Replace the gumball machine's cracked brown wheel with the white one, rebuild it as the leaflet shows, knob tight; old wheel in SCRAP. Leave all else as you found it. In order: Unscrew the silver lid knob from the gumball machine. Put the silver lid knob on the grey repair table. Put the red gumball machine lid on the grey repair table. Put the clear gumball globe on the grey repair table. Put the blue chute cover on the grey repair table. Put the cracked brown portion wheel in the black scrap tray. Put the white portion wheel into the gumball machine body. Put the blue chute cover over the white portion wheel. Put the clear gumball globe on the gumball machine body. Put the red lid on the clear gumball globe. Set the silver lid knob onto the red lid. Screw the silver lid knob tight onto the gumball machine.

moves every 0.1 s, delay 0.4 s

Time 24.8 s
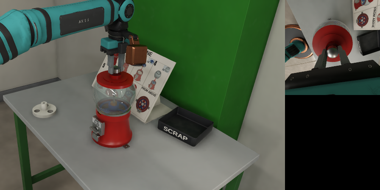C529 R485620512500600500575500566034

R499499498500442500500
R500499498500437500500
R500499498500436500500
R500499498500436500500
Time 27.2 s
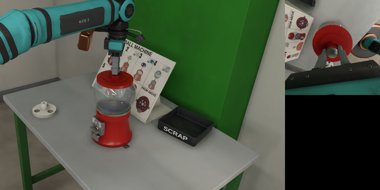C529 R485620512500600500504500400033

R499496499500494499500
R499496499
hold
hold
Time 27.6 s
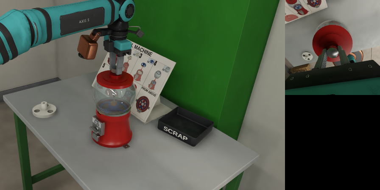C529 R485620512500600500563501423033

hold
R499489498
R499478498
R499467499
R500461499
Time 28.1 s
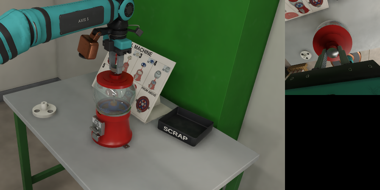C529 R485619512500600500565500424033

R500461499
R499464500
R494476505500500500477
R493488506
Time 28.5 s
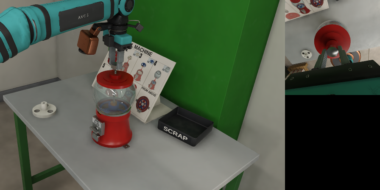C529 R485613512500600500565500424035

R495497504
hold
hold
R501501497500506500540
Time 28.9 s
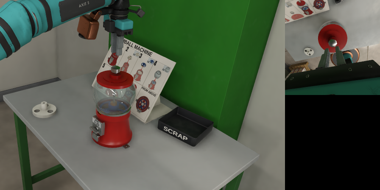C529 R485601513500600500565500424009

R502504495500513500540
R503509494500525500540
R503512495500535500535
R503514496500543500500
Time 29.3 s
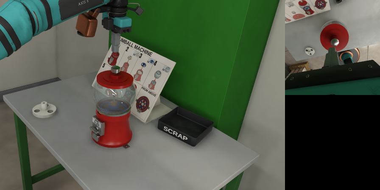C529 R484600514500600500565500424000

R502515497500546500500
R500516497501546500500
R500516498501543500500
R499519498501534500500
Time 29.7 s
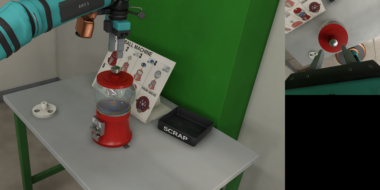C529 R485603513500600500544500410061

R500522499500523500500
R500523499500512500500
R499520499
R499513499
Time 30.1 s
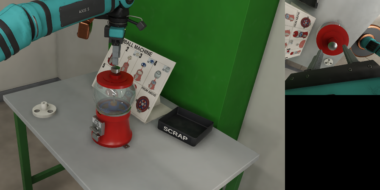C529 R485609512500600500490500401061

hold
hold
hold
R500499498500500500460
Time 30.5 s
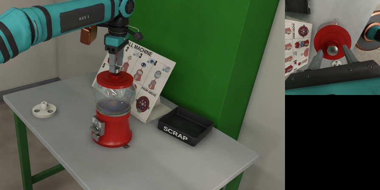C529 R486617513500600500469500405061

R500499498500500500460
R500499499500500500460
R499499499
hold
hold
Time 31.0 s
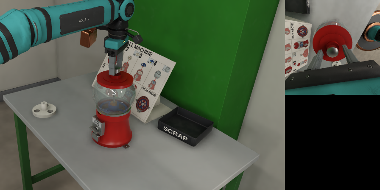C529 R485619512500600500469500405061

R500498499501500500460
R500499499501500500467
R500499499501496500500
R500499499500478500500
R500499499500457500500
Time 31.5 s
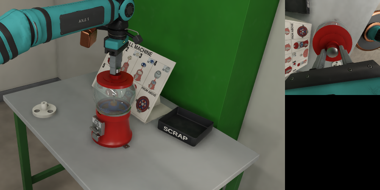C529 R485619512500600500469500405034

R499499499500441500500
R500498499501439500500
R499496499500456500500
R499495499
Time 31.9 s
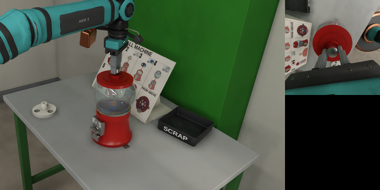C529 R485619512500600500475500403034

R499495498
hold
hold
hold
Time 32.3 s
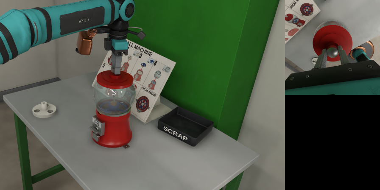C529 R486619513500600500539501408034

R499498499500500500500
R499496499
R500488499
R500478498
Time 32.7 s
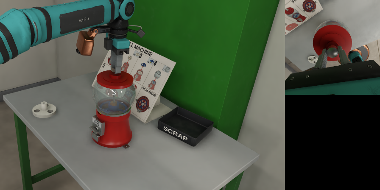C529 R485618512500600500545500411033

R500468498
R500462499
R500461499
R499464500
R494476505
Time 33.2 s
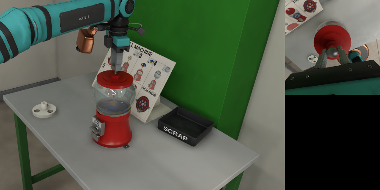C529 R485615512500600500545500411033

R487490512
R479510523500501500500
R472525531500502500500
R468536536501503500500
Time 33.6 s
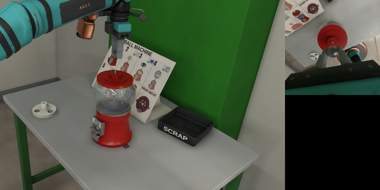C529 R486602512500600500545500411033

R467542536501503500500
R468545534501503501500
R470548533501503501500
R473551531501503501500
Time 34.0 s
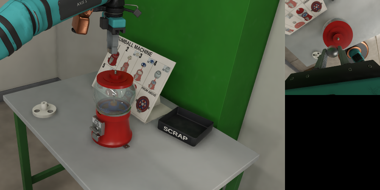C529 R480604519500600499544499410033

R475553528501503500500
R477556524501503500500
R479558521500503500500
R483560517500503501500
